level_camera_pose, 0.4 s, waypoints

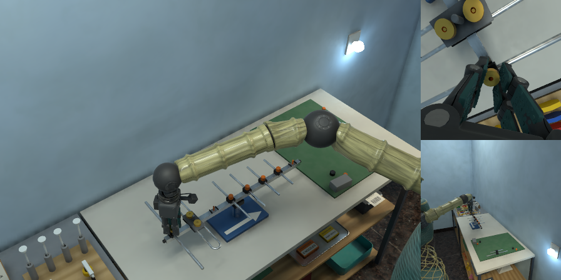R -129 1271 1002, 0 100 0, -14 0 -99, 19. Base. Camera 2231, 0 67 75, 100 0 0
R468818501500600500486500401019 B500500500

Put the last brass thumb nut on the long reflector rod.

R468820501500600500486500401000
